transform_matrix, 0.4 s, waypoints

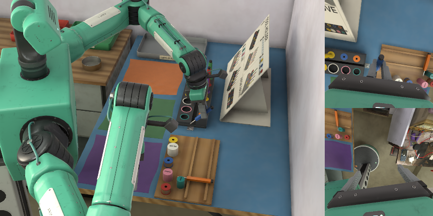R 277 -326 334, -8 0 -100, -1 -100 0, 110. L 587 125 118, 22 -9 -97, -35 -93 0, 14. Base. Camera 209 -1170 1158, 14 78 -60, 99 -17 0
right matrix: 0.997 -0.008 -0.077 0.277 -0.008 -1.000 0.002 -0.326 -0.077 -0.001 -0.997 0.334; gripper: 0.110
left matrix: 0.909 -0.355 0.218 0.587 -0.344 -0.935 -0.085 0.125 0.234 0.003 -0.972 0.118; gripper: 0.014
base: 0.000 0.000 0.000

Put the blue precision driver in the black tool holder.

right matrix: 0.997 -0.008 -0.077 0.276 -0.008 -1.000 0.001 -0.325 -0.077 -0.001 -0.997 0.334
left matrix: 0.701 -0.349 0.622 0.605 -0.256 -0.937 -0.238 0.202 0.666 0.008 -0.746 0.146; gripper: 0.009
